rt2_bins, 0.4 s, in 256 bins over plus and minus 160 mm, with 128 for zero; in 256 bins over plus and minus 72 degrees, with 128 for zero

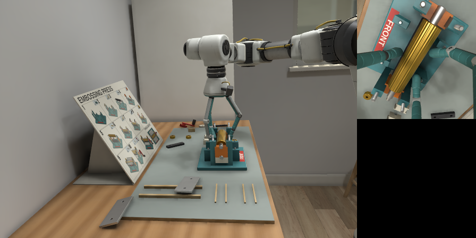R 424 -234 81, 0 -2 -100, 98 -19 0, 50, tips 0 -32 199, 26 15 199, -27 16 199. Base. Camera 556 721 379, -1 -97 -23, -100 2 -6

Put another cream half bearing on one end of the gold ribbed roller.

0 127 128 128 128 128 128 183 128 128 128 128 128 128 128 128 128 128 128 128
